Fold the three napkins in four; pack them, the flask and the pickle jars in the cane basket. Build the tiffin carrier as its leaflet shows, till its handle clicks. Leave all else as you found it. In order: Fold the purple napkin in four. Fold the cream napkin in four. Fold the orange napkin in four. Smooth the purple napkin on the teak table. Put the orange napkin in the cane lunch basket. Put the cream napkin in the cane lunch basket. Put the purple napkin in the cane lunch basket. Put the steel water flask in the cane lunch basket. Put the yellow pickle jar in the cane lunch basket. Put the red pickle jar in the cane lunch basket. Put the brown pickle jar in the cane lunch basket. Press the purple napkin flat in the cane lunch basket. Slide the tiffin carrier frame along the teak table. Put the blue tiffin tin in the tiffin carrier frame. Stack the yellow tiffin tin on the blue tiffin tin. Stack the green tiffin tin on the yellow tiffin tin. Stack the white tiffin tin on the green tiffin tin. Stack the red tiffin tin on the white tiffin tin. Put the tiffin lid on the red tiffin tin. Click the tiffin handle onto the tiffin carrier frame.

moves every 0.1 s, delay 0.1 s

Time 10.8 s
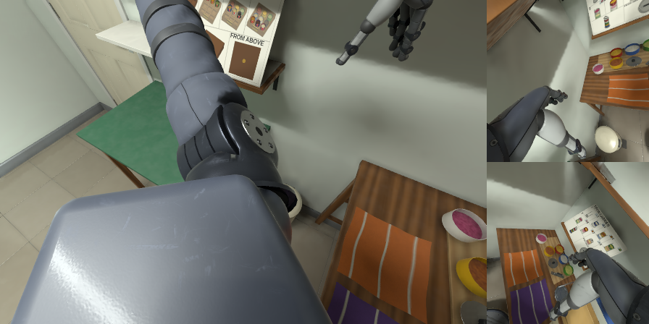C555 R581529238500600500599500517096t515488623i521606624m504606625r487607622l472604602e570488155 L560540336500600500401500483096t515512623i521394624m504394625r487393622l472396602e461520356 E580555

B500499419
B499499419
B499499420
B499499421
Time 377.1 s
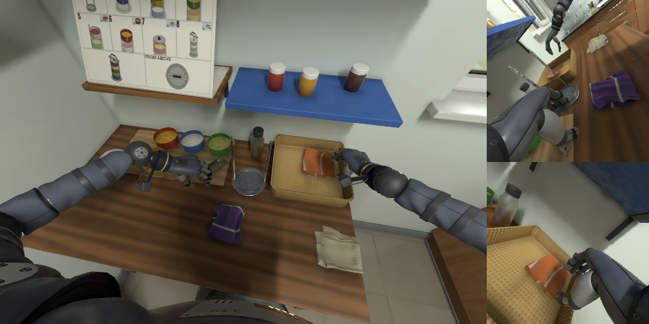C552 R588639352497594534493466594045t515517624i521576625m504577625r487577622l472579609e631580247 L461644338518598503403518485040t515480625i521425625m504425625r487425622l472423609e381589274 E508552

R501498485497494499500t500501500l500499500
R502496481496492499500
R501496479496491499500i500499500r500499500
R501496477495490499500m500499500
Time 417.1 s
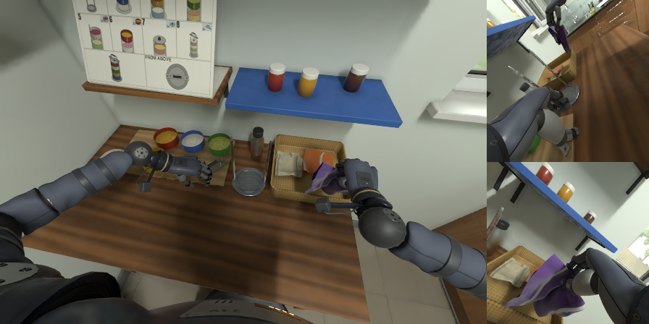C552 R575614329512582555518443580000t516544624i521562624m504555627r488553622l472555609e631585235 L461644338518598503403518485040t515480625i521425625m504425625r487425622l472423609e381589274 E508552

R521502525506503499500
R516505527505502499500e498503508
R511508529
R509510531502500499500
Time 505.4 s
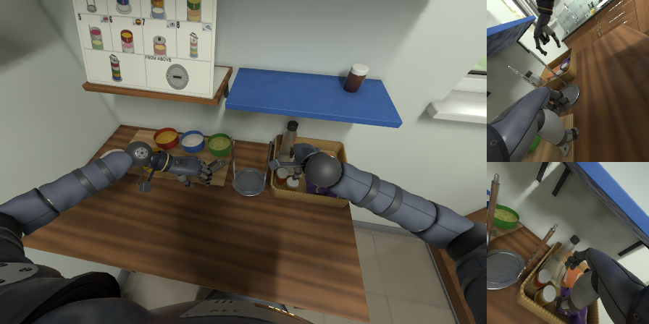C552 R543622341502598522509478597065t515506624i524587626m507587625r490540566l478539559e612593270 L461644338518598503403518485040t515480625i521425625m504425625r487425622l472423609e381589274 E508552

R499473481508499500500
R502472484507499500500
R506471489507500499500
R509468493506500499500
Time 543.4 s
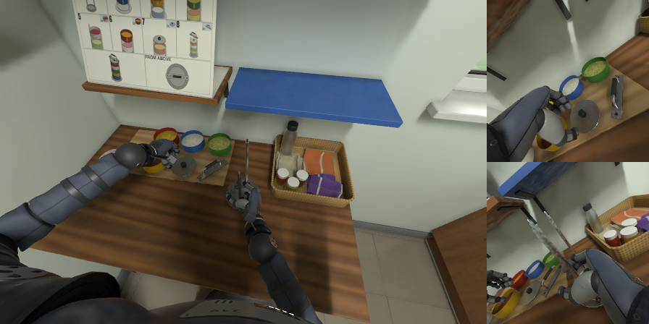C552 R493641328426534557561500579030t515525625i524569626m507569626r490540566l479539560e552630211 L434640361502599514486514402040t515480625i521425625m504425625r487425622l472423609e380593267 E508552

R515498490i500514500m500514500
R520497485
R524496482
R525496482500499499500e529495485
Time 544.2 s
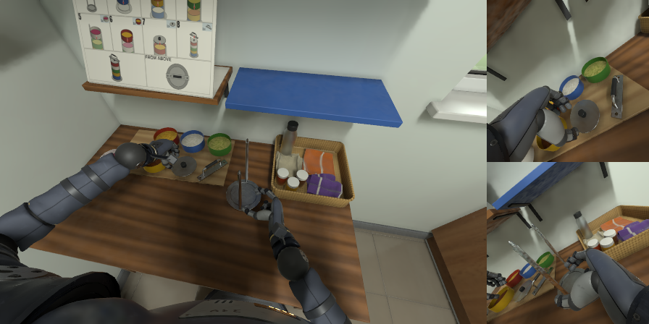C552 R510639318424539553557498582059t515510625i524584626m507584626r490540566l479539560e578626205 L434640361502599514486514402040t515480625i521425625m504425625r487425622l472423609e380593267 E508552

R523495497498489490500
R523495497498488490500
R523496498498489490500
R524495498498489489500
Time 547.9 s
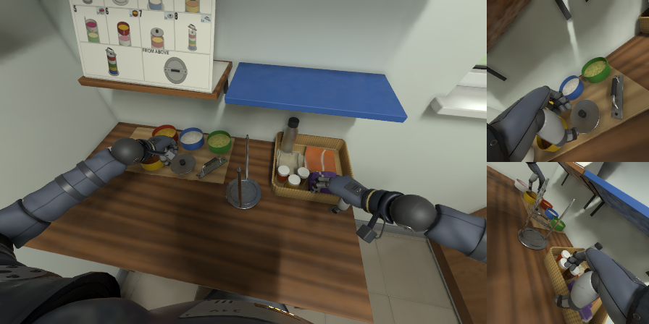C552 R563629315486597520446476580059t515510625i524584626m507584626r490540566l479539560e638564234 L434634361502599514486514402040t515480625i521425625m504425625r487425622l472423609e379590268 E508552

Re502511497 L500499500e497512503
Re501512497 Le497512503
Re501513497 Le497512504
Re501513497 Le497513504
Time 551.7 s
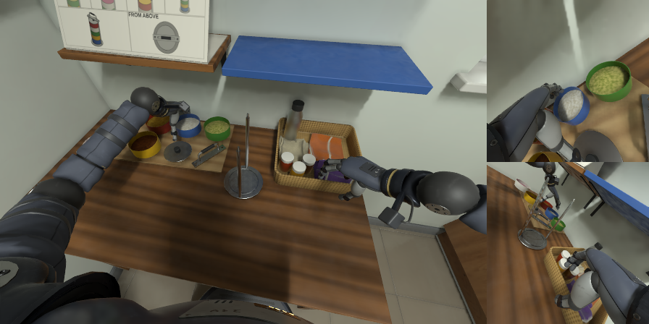C552 R563610316486597520446476581059t515510625i524584626m507584626r490540566l479539560e639557231 L441625395501600504486504401096t515529613i521378614m504377614r487377611l471381590e402592298 E508552

L504504525498499501500t500499501i500502501l500499500
L503504523498500501500t500501500i500499500l500500501
L503503521
L502503519499500500500
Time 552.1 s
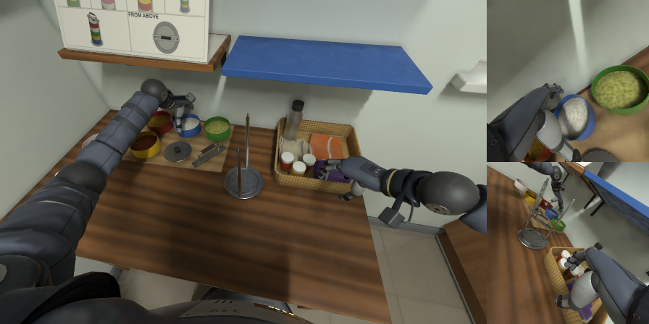C552 R563610316486597520446476581059t515510625i524584626m507584626r490540566l479539560e639557231 L442626405500600501486501401096t515528614i521378614m504378615r487377611l471381591e412589306 E508552

L501502511t500500499
L501500504l500499499
hold
hold
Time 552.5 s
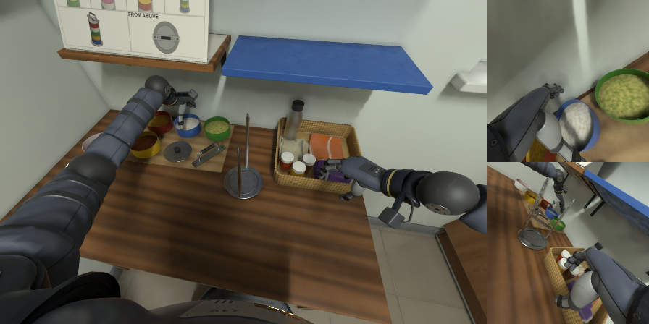C552 R563610316486597520446476581059t515510625i524584626m507584626r490540566l479539560e639557231 L443627408500600500486500401096t514528613i521378614m504378615r487377611l471382591e415587309 E508552

L499504500
L499508500t501500500i500501500r500501500
L499510500
L500511499i500502501r500502501l500501501
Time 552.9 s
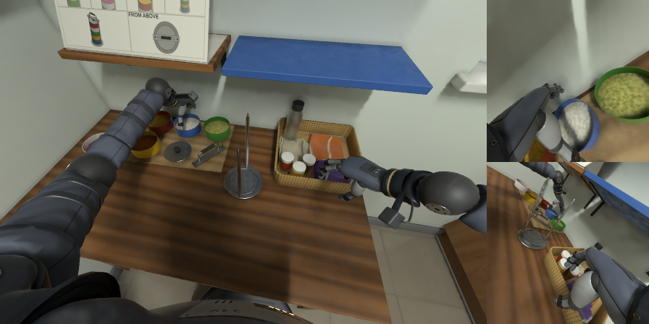C552 R563610316486597520446476581059t515510625i524584626m507584626r490540566l479539560e639557231 L443629408500600500486500401096t514528614i521378614m504378615r487377612l471382591e415588308 E508552

L500512499t501496502i500504502m500501500
L500512500t501498502i500502502m500503503r500502502l500502502
L500512500t501494503i500503501m500502501
L500511500t500499501i500501501m500502502r500502502l500502501
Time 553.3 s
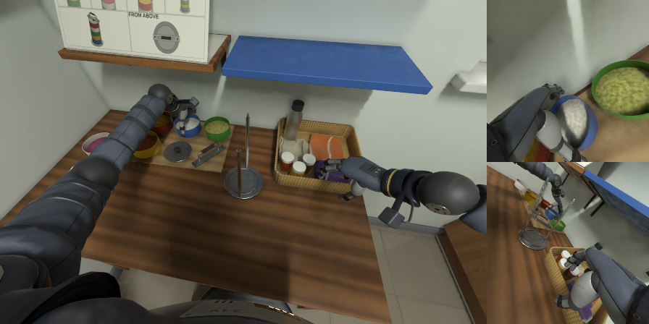C552 R563610316486597520446476581059t515510625i524584626m507584626r490540566l479539560e639557231 L443635408500600500486500401096t515525616i521381616m504380617r487379613l471383593e416590308 E508552

L500510500t500497501i500502501m500501500
L500508500t500491504i500505503m500503501
L499505499t500499500i500501500m500501500r500505503l500503503
Lt500497501i500501500m500501500r500505503l500504504
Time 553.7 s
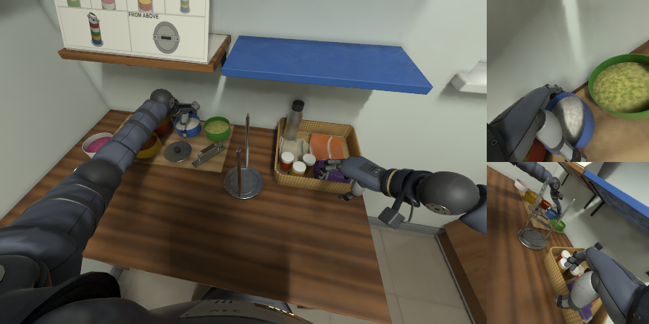C552 R563610316486597520446476580059t515510625i524584626m507584626r490540566l479539560e639557231 L443638408500600500486500401096t515520618i521386618m504382617r487382615l471385594e417591307 E508552

Lt500505498i500497499m500500501r500500499l500499500
R500500500 L500501501i500501502m500502503r500504502l500503502
Lt500504499i500502502m500503503r500505503l500505503
Li500505503m500505503r500504503l501505504
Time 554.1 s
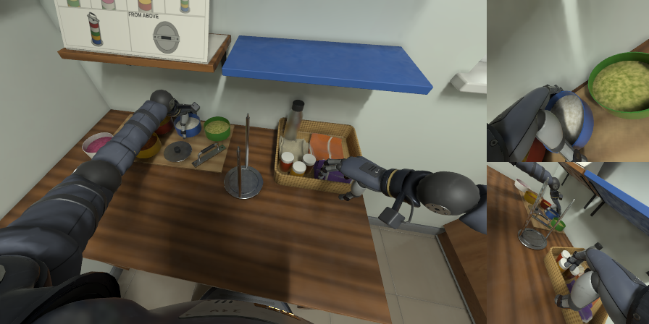C552 R563610315486597520446476581059t515510625i524584626m507584626r490540566l479539560e639557231 L442639408500600500486500401096t515525616i521384618m504383620r487387618l471390598e417591307 E508552

Li500500499m500506503r500504503l500505504
Li500499499m500505503r500504503l500505504
Lm500504503r500505502l500506504
Lt500499500m500504503r500506501l500505503
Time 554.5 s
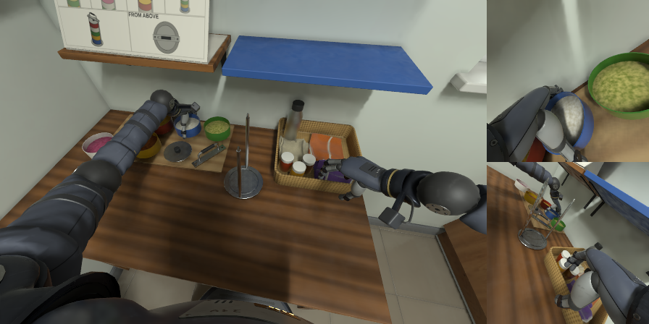C552 R563610315486597520446476581059t515510625i524584626m507584626r490540566l479539560e639557231 L443639408500600500486500401096t515525616i521384618m504389623r487391621l472396602e417591307 E508552

Lm500505502r500501500
Lm500506501l501503502
Lt499496502i500501501m500502500r500499501l500497498
Lt500487505i500506502m500504500r500501500
Lt500482506i500509503m500505501r500503501
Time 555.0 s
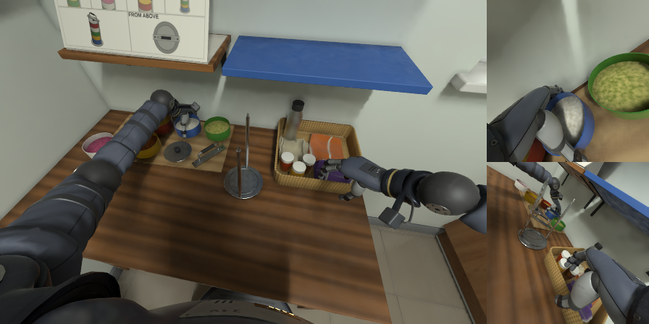C552 R563610316486597520446476581059t515510625i524584626m507584626r490540566l479539560e639557231 L442638408500600500486500401096t516521618i521386619m504392624r487392621l472398604e417591307 E508552

L500500500t500491503i500504502m500505501l500498499
Lt499497501i500501501m500507502l500499500
Lt498498500i500502501m500509501
Li500505502r501504501l500499499
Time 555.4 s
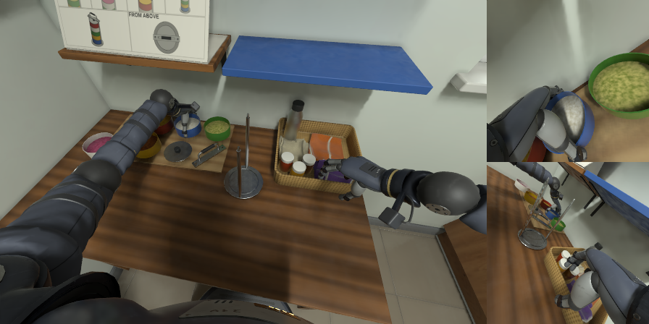C552 R563610316486597520446476581059t515510625i524584626m507584626r490540566l479539560e639557231 L442638408500600500486500401096t516515620i521387620m504391625r487393621l472397603e417591307 E508552

Lt498495501i500506502m501509501
hold
Lt498494502i500505502m501510501l500497498
hold
Lt499493502i499506502m500511501r500504501
Lt499492502i499507502
Lt498491502i499508502m501512501
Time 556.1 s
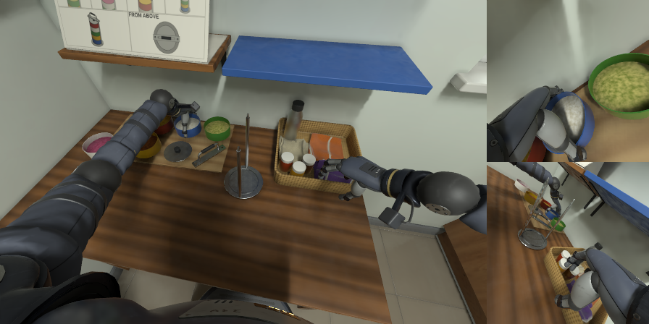C552 R563610316486597520446476580059t515510625i524584626m507584626r490540566l479539560e639557231 L442638408500600500486500401096t516513621i521390620m504391624r487394621l472393600e417591307 E508552

Lt498490502m501513501
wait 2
L500498501
L500494501i500508503m501514502r501506502
L500490501
L500487500
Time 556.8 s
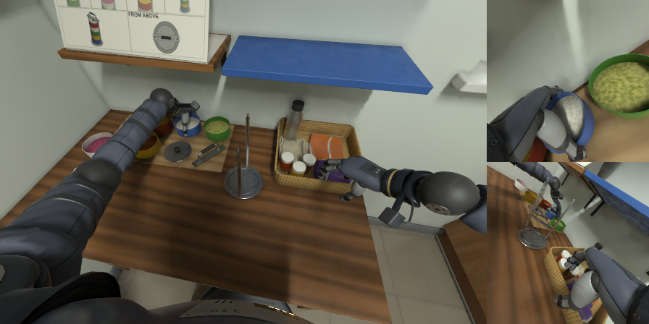C552 R563610315486597520446476581059t515510625i524584626m507584626r490540566l479539560e639557231 L443636408500600500486500401096t517513621i521390620m504391625r487394622l472393600e416590307 E508552

L500487499501500501500t495491502r501507502
L500486498
L500487498
L500488498
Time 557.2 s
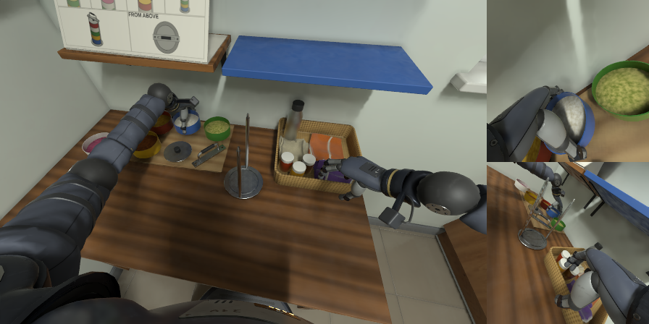C552 R563610315486597520446476581059t515510625i524584626m507584626r490540566l479539560e639557231 L442631407499600500486500401096t515514621i521393621m504392625r487395622l472393600e415589307 E508552

L500489498t497487502i499508503m501517502r501506501
L500491499
L500494499
hold
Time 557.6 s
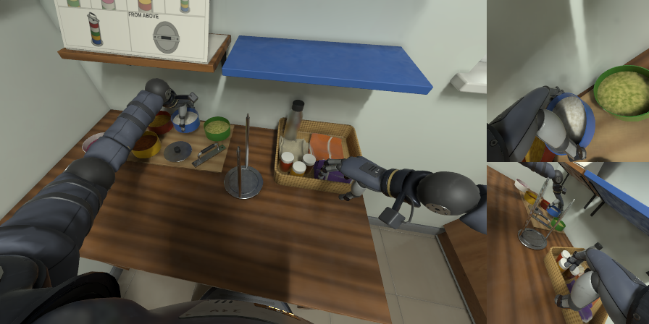C552 R563610315486597520446476581059t515510625i524584626m507584626r490540566l479539560e639557231 L443628407499600500486500401096t516513621i521393622m504393625r487395622l472393600e414588307 E508552

hold
Lm501517501r501507501
L500499499
L499497492500501500500
L498495485500503500500e484502490
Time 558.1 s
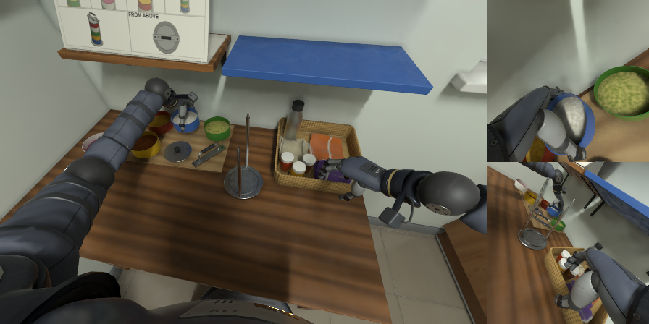C552 R563610315486597520446476581059t515510625i524584626m507584626r490540566l479539560e639557231 L442628406499600500486500401096t515513621i521393622m504393625r487396622l472393600e414588307 E508552

L498494481500504499500e481502488
L497494480500504500500e482503487
L497494479500504500500e482503486
L498494477500504500500e481502485
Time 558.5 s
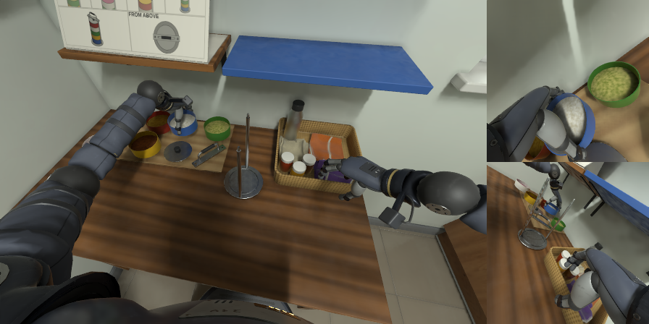C552 R563610315486597520446476581059t515510625i524584626m507584626r490540566l479539560e639557231 L441625397500600501480501402096t515514621i521393622m504393625r487396622l472393600e405590301 E508552

L498493476499505499500t498487502r501508502
L498493476499505499500
L499493478500507500500
L501495479500510500500
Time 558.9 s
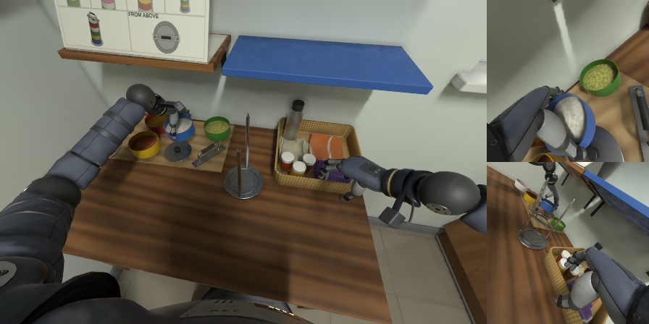C552 R563610315486597520446476581059t515510625i524584626m507584626r490540566l479539560e639557231 L441623387500600501471501404096t517513621i521393622m504393625r487396623l472393600e397590294 E508552

L502496481500512500500
L503496482500512500500
L503495482500512500500
L503495482500513500500
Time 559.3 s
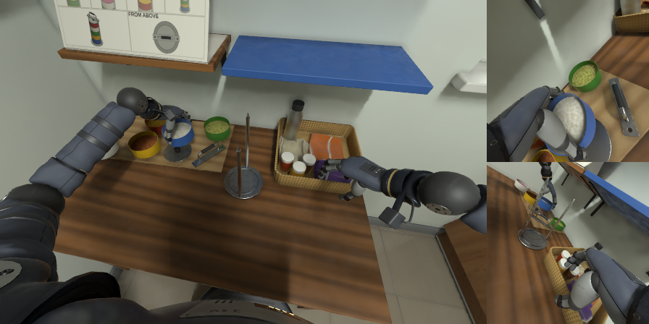C552 R563610315486597520446476581059t515510625i524584626m507584626r490540566l479539560e639557231 L442621379500600501455501411096t517514621i521393622m504393626r487397623l472393600e391589289 E508552

L503496481499514500500
L503496480499514500500
L503495480500514500500
L504495480500514500500t496487502i499507502m501517501r501507501
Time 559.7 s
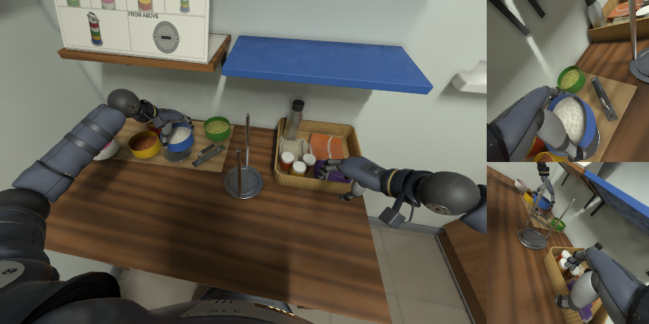C552 R563610315486597520446476581059t515510625i524584626m507584626r490540566l479539560e639557231 L443620370500600501437500422096t517514621i521393622m504393626r487397623l472393600e387587285 E508552

L504495481500514500500
L504496481500514500500
L505497482500514500500
L506497483499514500500
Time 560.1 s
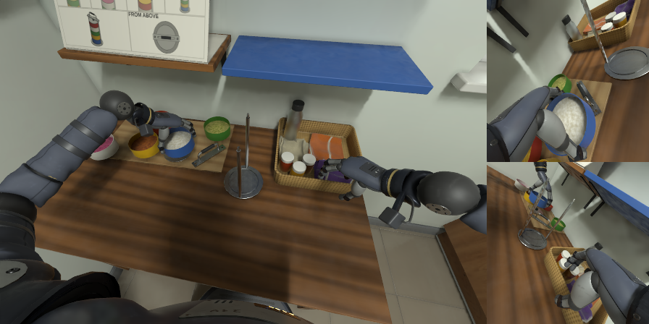C552 R563610315486597520446476581059t515510625i524584626m507584626r490540566l479539560e639557231 L445619362500600501422501438096t516514621i521393622m504394626r487397622l472393600e384586283 E508552

L508497486499514500500
L510498489500514500500
L512499490500514500500
L512499490500513500500
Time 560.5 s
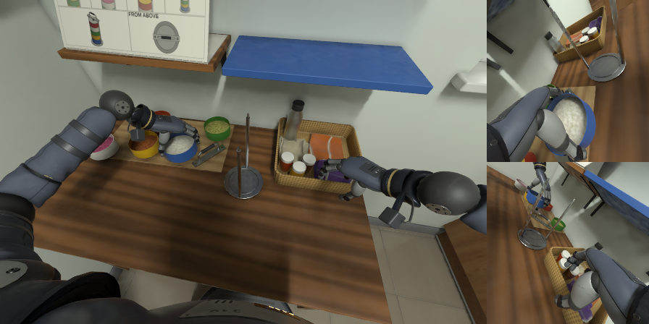C552 R563610315486597520446476581059t515510625i524584626m507584626r490540566l479539560e639557231 L449618357500600501410500456096t516514621i521393622m504394626r487397622l472393600e385586283 E508552

L511500490500513500500
L511499490500513500500t495486503i500506502
L510499491500513500500
L510499491500513500500
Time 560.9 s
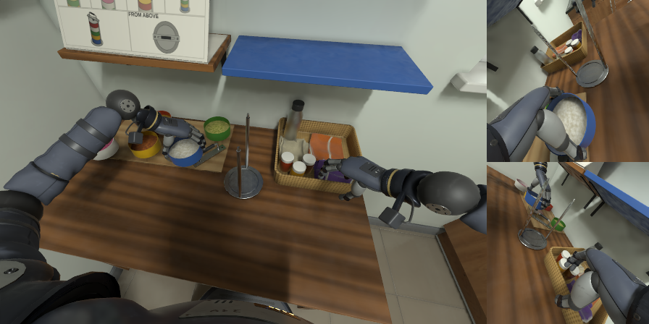C552 R563610315486597520446476581059t515510625i524584626m507584626r490540566l479539560e639557231 L453618353500600501404500472096t516514621i521393622m504394626r487397622l472393600e386587285 E508552

L510499491500512500500
L512499491500512500500
L516500492500512500500
L519500493499511500500
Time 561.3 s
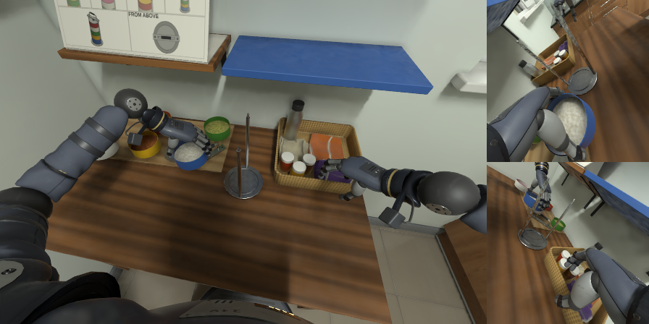C552 R563610315486597520446476581059t515510625i524584626m507584626r490540566l479539560e639557231 L459618349500600501400500493096t515515621i521393622m504394626r487397622l472393600e390588289 E508552

L521501494500510500500
L520501495500510500500
L518500495500510500500t497486502i499505501
L517500495500509500500
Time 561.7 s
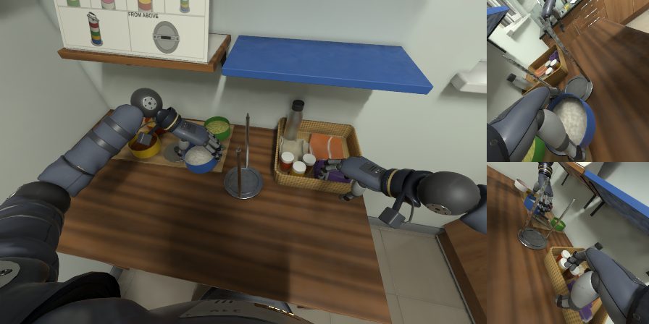C552 R563610315486597520446476581059t515510625i524584626m507584626r490540566l479539560e639557231 L468619347500600500400500509096t515514621i521393622m504393626r487397622l472393600e396590293 E508552

L516501495500508500500
L515501495500507500500
L509500497500504499500
hold
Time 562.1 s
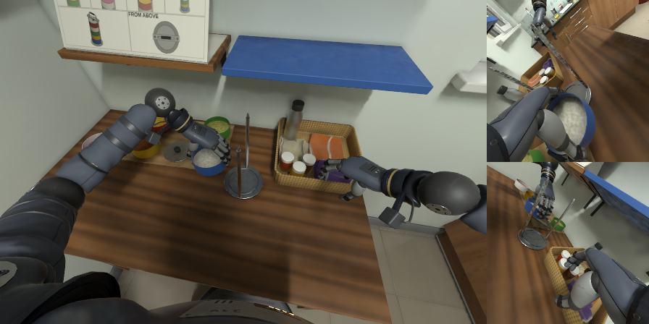C552 R563610315486597520446476581059t515510625i524584626m507584626r490540566l479539560e639557231 L474620345500600500402500518096t516513621i521393622m504393625r487396622l472393600e400592296 E508552

hold
hold
hold
L504500499501501501500
